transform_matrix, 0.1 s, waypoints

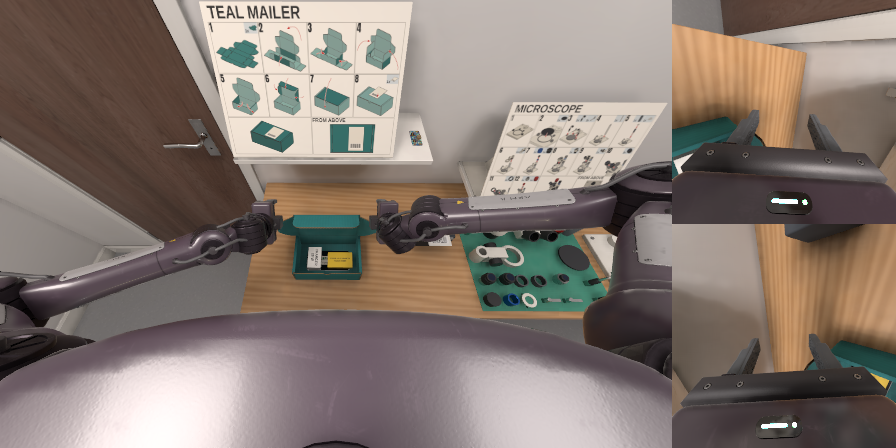R 492 -136 170, 70 0 -71, -71 -2 -70, 70. L 492 191 170, 71 1 -71, 71 0 71, 70. Base. Head 0 60. Camera 122 0 755, 50 0 -87, 0 -100 0
right matrix: 0.015 -0.711 0.703 0.492 -1.000 -0.019 0.002 -0.136 0.012 -0.703 -0.711 0.170; gripper: 0.070
left matrix: -0.006 0.708 0.706 0.492 1.000 -0.004 0.012 0.191 0.011 0.706 -0.708 0.170; gripper: 0.070
base: 0.000 0.000 0.000
head: -0.002 1.046

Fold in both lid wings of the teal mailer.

right matrix: 0.009 -0.710 0.704 0.478 -1.000 -0.004 0.009 -0.128 -0.004 -0.704 -0.710 0.170
left matrix: -0.009 0.707 0.707 0.477 1.000 0.008 0.005 0.182 -0.002 0.707 -0.707 0.170
head: -0.003 1.046
